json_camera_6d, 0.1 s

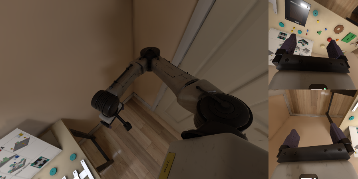R -100 132 506, 0 49 87, -51 75 -42, 94. L -544 604 237, 0 50 87, -52 74 -42, 94. Base. Head -59 60. Camera 1616, 0 -50 -87
{"right": {"position": [-0.100, 0.132, 0.506], "rotation": [0.859, 0.446, -0.252, -0.513, 0.747, -0.424], "gripper": 0.094}, "left": {"position": [-0.544, 0.604, 0.237], "rotation": [0.853, 0.452, -0.260, -0.521, 0.741, -0.423], "gripper": 0.094}, "base": [0.000, 0.000, 0.000], "head": [-1.022, 1.052]}

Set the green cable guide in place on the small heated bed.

{"right": {"position": [-0.099, 0.132, 0.506], "rotation": [0.859, 0.446, -0.253, -0.512, 0.747, -0.423], "gripper": 0.094}, "left": {"position": [-0.543, 0.605, 0.237], "rotation": [0.853, 0.452, -0.259, -0.521, 0.741, -0.423], "gripper": 0.094}, "base": [0.005, -0.001, -0.073], "head": [-1.022, 1.052]}
